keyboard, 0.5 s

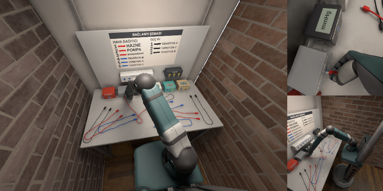R -193 766 630, -74 51 45, 59 81 6, 0, tips 13 37 123, 17 56 124, 7 45 63. Base. Head -7 50. Camera 811, 0 77 64, 100 0 0

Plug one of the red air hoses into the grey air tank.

> thumb 2 0 0
